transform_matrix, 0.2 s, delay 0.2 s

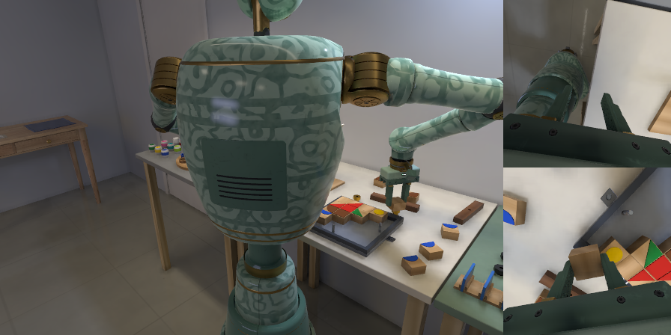R 287 -383 84, 0 -1 -100, -42 91 -1, 43. L 273 125 86, 1 1 -100, 81 -58 1, 49. Base. Camera -774 -186 628, 89 25 -38, 25 -97 -4
right matrix: -0.909 -0.416 -0.001 0.287 -0.416 0.909 -0.011 -0.383 0.006 -0.009 -1.000 0.084; gripper: 0.043
left matrix: 0.583 0.812 0.011 0.273 0.812 -0.583 0.006 0.125 0.012 0.006 -1.000 0.086; gripper: 0.049
base: 0.000 0.000 0.000

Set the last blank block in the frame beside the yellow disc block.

right matrix: -0.568 -0.823 0.000 0.230 -0.823 0.568 -0.002 -0.311 0.002 -0.002 -1.000 0.081; gripper: 0.033
left matrix: 0.583 0.812 0.012 0.273 0.812 -0.583 0.006 0.125 0.011 0.006 -1.000 0.086
